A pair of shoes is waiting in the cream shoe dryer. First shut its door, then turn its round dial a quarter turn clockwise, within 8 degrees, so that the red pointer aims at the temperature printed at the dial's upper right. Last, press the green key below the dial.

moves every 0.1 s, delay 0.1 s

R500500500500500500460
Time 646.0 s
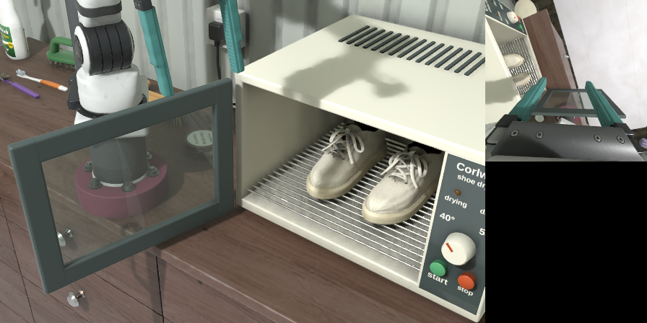C532 R490571405515599493414509450080

R494501500500500499460
R484504500500499499460
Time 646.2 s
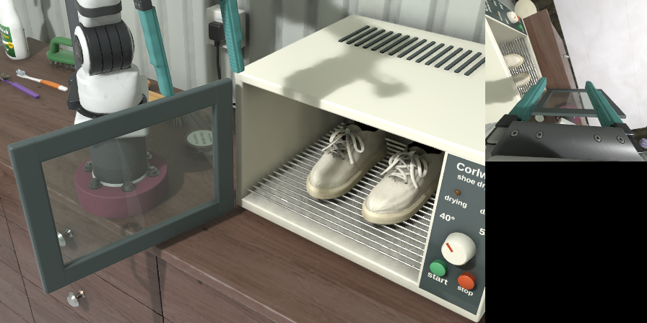C532 R489572405516598493414510450072

R471507500500497498460
R460510501500496497460
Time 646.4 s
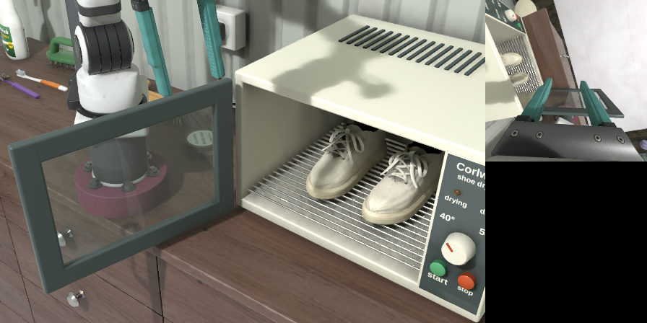C532 R483573405517598493415511448043

R453512501500496496460
R450513501500496496472
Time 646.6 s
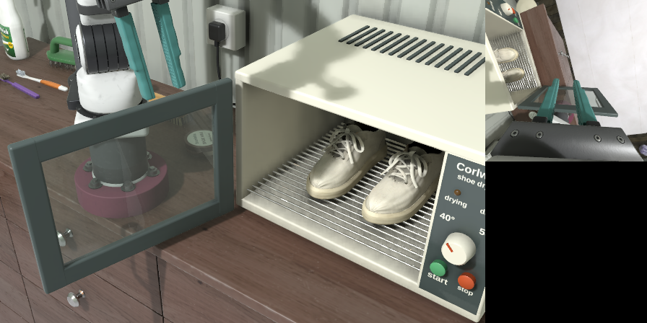C532 R473576405521597494417515446014

R449513502500496497500
R449513504499496498500
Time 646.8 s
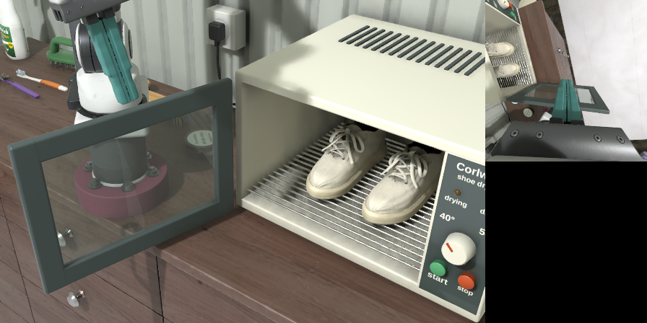C532 R462578405525597494420517443000

R451512510497496498500
R452511517495497499500
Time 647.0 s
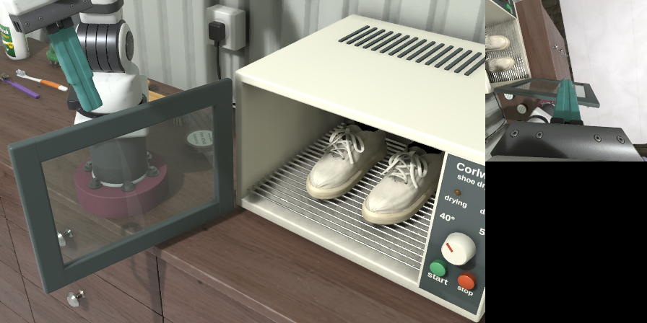C532 R452581407528596493422518441000

R455512523492498500500
R459516528489498500500
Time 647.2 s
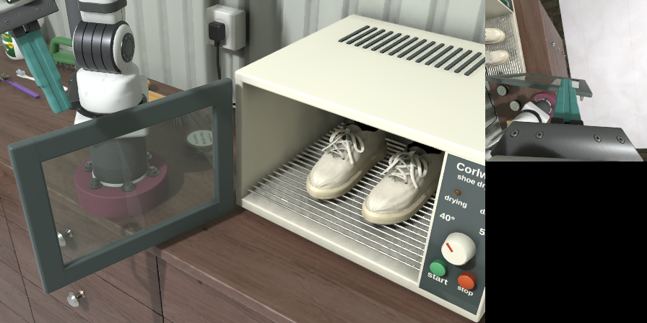C532 R442583412529595487423516438000

R468522526487499501500
R477530519486500502500
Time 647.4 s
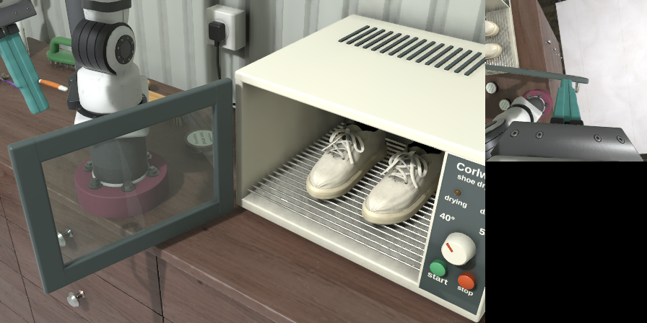C532 R436587416531593480423511437000

R487530510488499502500
R495523502492499501500
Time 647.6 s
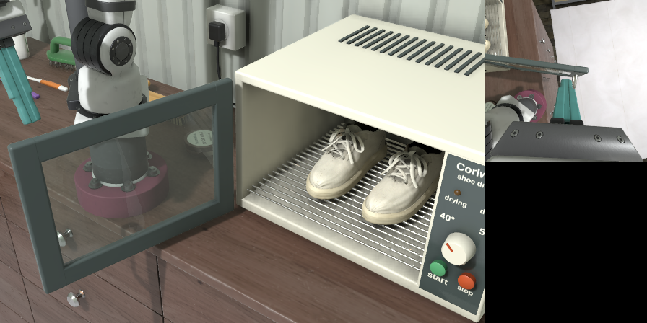C532 R432595419530590468424503436000

R499514498
R500506498499500501500
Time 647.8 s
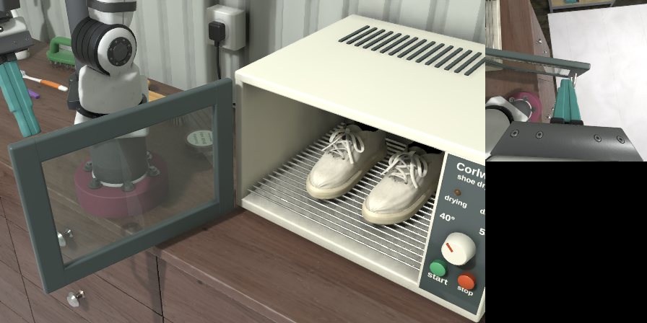C532 R431598419530589466424501435000

hold
hold
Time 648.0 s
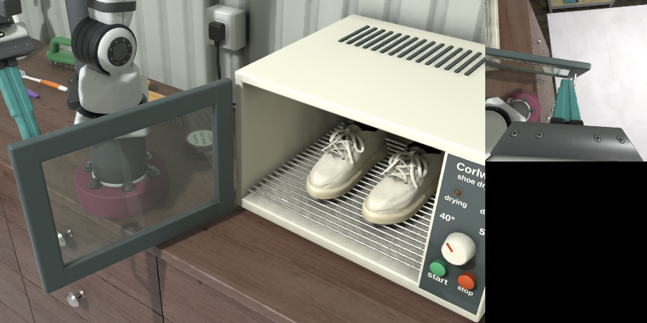C532 R431598419530589465424500435000

R505499493
R512500484500499500500
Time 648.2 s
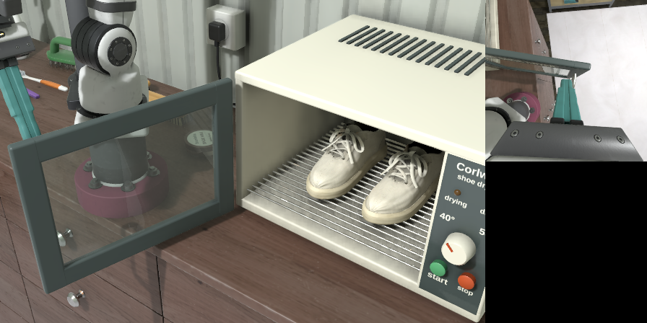C532 R432598418530589465424500435000

R518500476500496500500
R523500470500494500500
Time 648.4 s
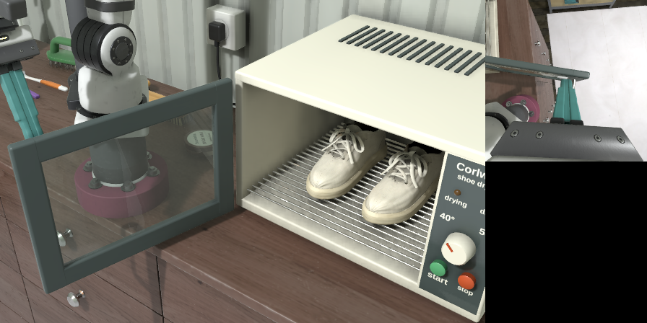C532 R436598413530589467426500433000

R530499466499492500500
R537499464499490500500
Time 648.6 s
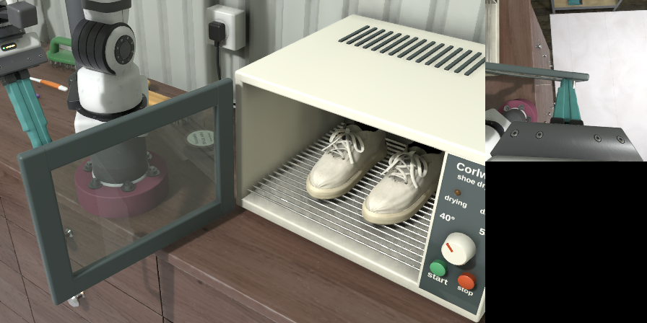C532 R440598408531590468428500430000

R541500464499489499500
R544500467499490499500
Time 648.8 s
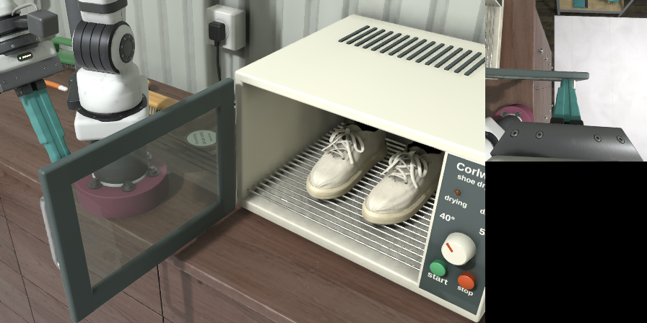C532 R451599398534590472436500423000

R547499471499490498500
R549499474498489498500
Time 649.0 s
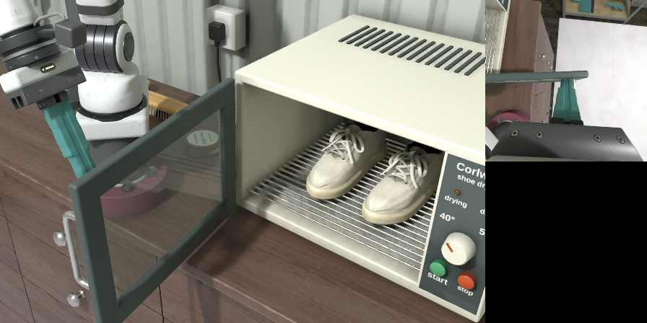C532 R458599393535590474440500420000

R551499478498489497500
R553499482498490497500
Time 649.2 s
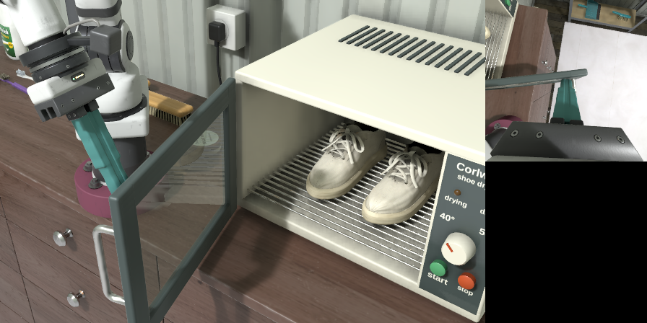C532 R472598387539589477448500414000

R554499487498490497500
R554500491498489497500
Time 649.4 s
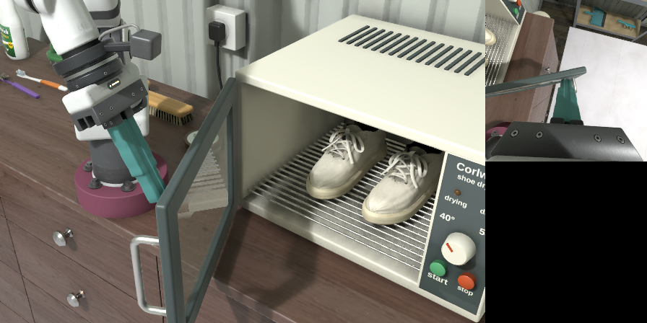C532 R483598384541589479455500411000

R555500495499489497500
R555499499499489497500
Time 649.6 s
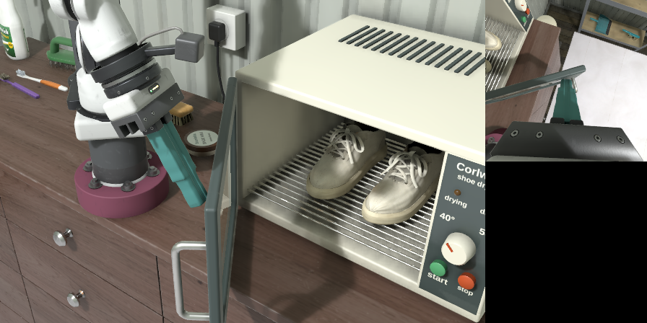C532 R495599383544588482462500407000

R555499504499489497500
R555499508499489498500
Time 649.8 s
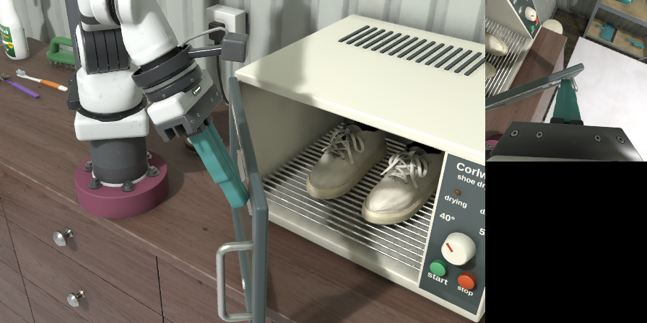C532 R504598383546588485468500405000

R554499513499490498500
R553500517500490497500
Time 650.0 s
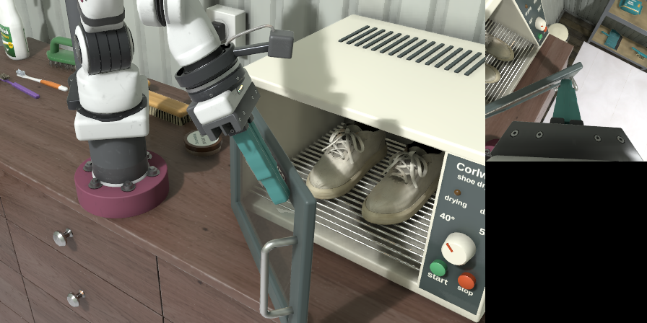C532 R515598386547587488475500403000

R548500519500490497500
R542500520500491498500
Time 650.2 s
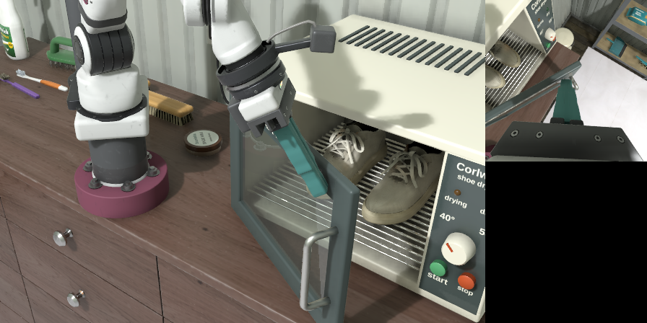C532 R529598391549587492484500401000

R535500519500492498500
R530499518500493498500
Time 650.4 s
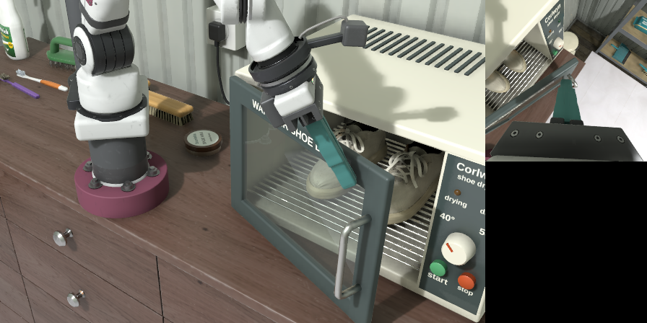C532 R536598395550586495490500400000

R524499517500494499500
R520500515500495499500
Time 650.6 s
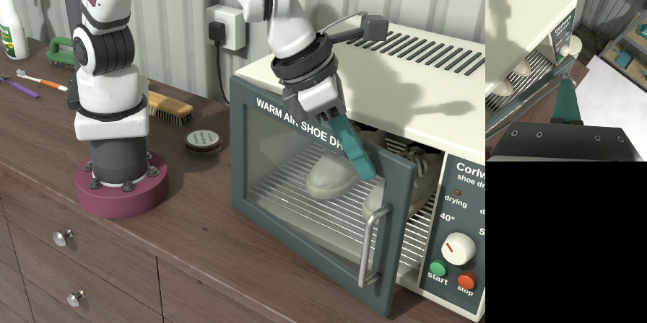C532 R542598398551586497494499400000

R516500513501496499500
R513500512501496499500
